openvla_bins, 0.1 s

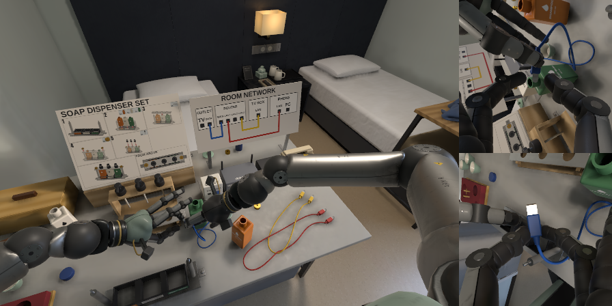R -110 210 639, -72 52 46, 57 7 82, 8, tips 0 -14 144, 23 87 141, 0 12 146, -23 83 143. L -153 203 622, 72 8 69, -37 89 28, 20, tips 0 19 145, 23 -96 134, 0 -19 146, -23 -96 134. Base. Camera 1541, 0 -74 -68

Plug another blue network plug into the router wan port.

130 127 130 130 130 128 0 128 128 128 128 128 128 128 128 128 128 128 128 119 124 117 128 128 128 42 128 128 128 128 128 128 128 128 128 128 128 128 128 128 128
